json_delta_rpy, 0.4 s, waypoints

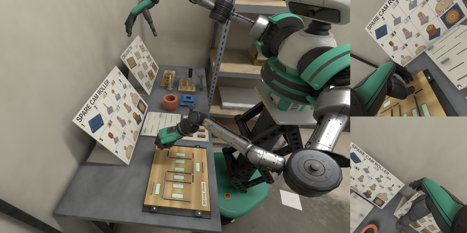R 656 -159 432, -3 1 -100, 100 0 -3, 96, tips 15 -12 123, 21 106 124, 4 106 125, -13 107 122, -28 104 102. L 534 189 74, 9 3 -100, -99 6 -9, 12, tips 15 -33 125, 24 -61 125, 6 -61 126, -10 -41 65, -22 -40 58. Base. Camera 506 624 657, -1 -73 -68, -100 -1 3

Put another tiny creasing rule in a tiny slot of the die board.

{"right": {"position": {"x": 0.0, "y": -0.2, "z": 0.0}}, "left": {"position": {"x": 17.6, "y": -123.2, "z": -9.1}, "rotation": {"roll": -0.4, "pitch": -0.2, "yaw": -0.5}, "thumb": {"thumb_x": 0.0, "thumb_y": -0.1, "thumb_z": 0.0}, "index": {"index_x": 0.0, "index_y": -0.2, "index_z": 0.0}, "middle": {"middle_x": 0.0, "middle_y": -0.1, "middle_z": 0.0}, "ring": {"ring_x": 0.0, "ring_y": 1.0, "ring_z": 0.5}, "little": {"little_x": 0.4, "little_y": 1.0, "little_z": 1.4}}, "base": {"forward": 0.0, "left": -0.2, "turn_left": 0.0}}
